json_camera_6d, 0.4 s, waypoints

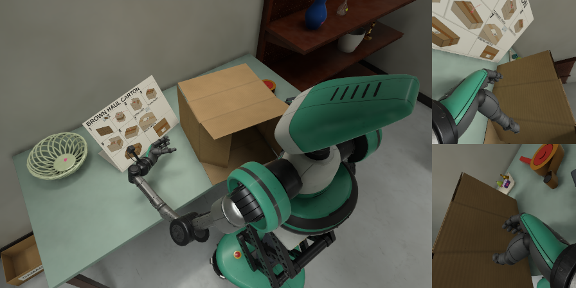R 312 -172 1308, -91 34 -25, -38 -40 84, 67, tips 15 6 125, 21 87 126, 4 88 125, -13 88 122, -27 87 110. L -210 -2 1176, 88 -38 29, 43 38 -82, 96, tips 15 21 118, 21 -109 123, 4 -110 123, -13 -110 120, -28 -102 104. Base. Camera 1104, 1 -60 -80
{"right": {"position": [0.312, -0.172, 1.308], "rotation": [-0.181, -0.854, -0.488, -0.379, -0.397, 0.836], "gripper": 0.067, "thumb": [0.015, 0.006, 0.125], "index": [0.021, 0.087, 0.126], "middle": [0.004, 0.088, 0.125], "ring": [-0.013, 0.088, 0.122], "little": [-0.027, 0.087, 0.110]}, "left": {"position": [-0.210, -0.002, 1.176], "rotation": [-0.199, -0.846, -0.495, 0.430, 0.379, -0.820], "gripper": 0.096, "thumb": [0.015, 0.021, 0.118], "index": [0.021, -0.109, 0.123], "middle": [0.004, -0.110, 0.123], "ring": [-0.013, -0.110, 0.120], "little": [-0.028, -0.102, 0.104]}, "base": [0.000, 0.000, 0.000]}

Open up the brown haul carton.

{"right": {"position": [0.289, -0.181, 1.320], "rotation": [-0.147, -0.822, -0.550, -0.396, -0.461, 0.795], "gripper": 0.067, "thumb": [0.015, 0.006, 0.125], "index": [0.021, 0.088, 0.126], "middle": [0.004, 0.089, 0.125], "ring": [-0.012, 0.089, 0.122], "little": [-0.027, 0.090, 0.109]}, "left": {"position": [-0.152, -0.022, 1.199], "rotation": [-0.151, -0.819, -0.554, 0.406, 0.459, -0.790], "gripper": 0.084, "thumb": [0.015, 0.005, 0.124], "index": [0.021, -0.091, 0.125], "middle": [0.004, -0.090, 0.125], "ring": [-0.013, -0.095, 0.121], "little": [-0.027, -0.095, 0.107]}, "base": [0.000, 0.000, 0.000]}
